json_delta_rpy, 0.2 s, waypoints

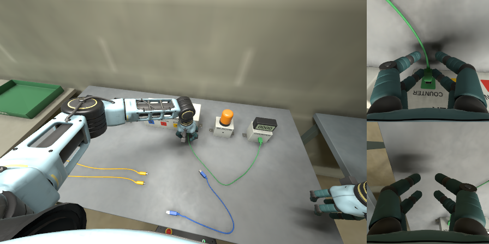R 285 -391 140, 0 0 -100, 0 100 0, 24, tips 19 -20 131, 19 20 131, -19 19 131, -19 -19 131. L 523 71 47, 13 -6 -99, -2 100 -6, 23, tips 19 20 131, 19 -20 131, -19 -12 130, -19 14 130. Base. Head 12 50. Camera 129 13 637, 62 13 -77, 20 -98 0

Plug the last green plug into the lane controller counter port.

{"right": {"position": {"x": -0.3, "y": 0.5, "z": 0.4}, "rotation": {"roll": 0.0, "pitch": -0.1, "yaw": -0.1}, "thumb": {"thumb_x": 0.0, "thumb_y": -0.1, "thumb_z": 0.0}, "index": {"index_x": 0.0, "index_y": 0.1, "index_z": -0.1}, "middle": {"middle_x": 0.0, "middle_y": -0.4, "middle_z": -0.2}, "ring": {"ring_x": 0.0, "ring_y": 0.5, "ring_z": -0.2}}, "left": {"position": {"x": 4.5, "y": 2.0, "z": -1.5}, "rotation": {"roll": 0.0, "pitch": -0.2, "yaw": 0.0}, "index": {"index_x": 0.0, "index_y": 0.8, "index_z": -0.2}, "middle": {"middle_x": 0.0, "middle_y": 45.7, "middle_z": -42.0}, "ring": {"ring_x": 0.0, "ring_y": -46.4, "ring_z": -41.9}}, "base": {"forward": 0.1, "left": 0.0, "turn_left": 0.0}, "head": {"pan": -0.1, "tilt": 0.0}}
